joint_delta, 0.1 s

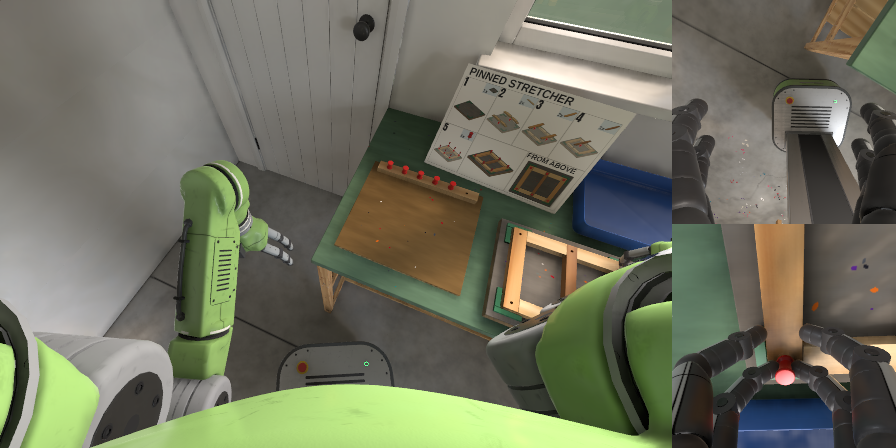R joints 70 52 8 30 145 109 12, 291 -765 57, 1 -1 -100, 45 89 0, 27, tips 19 -22 146, 18 21 147, -18 13 147, -18 -11 147. L joints -7 -57 91 82 110 160 -153, 353 163 146, 0 0 -100, 0 -100 0, 126, tips 18 74 147, 18 -74 147, -18 -74 147, -18 74 147. Torso joints 676. Base. Camera 97 -6 744, 48 -2 -88, -5 -100 0

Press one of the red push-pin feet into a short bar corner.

R499499502500495504499501t500500500i500501500m500488496r500511496 L501499500501501500499500 B500500500
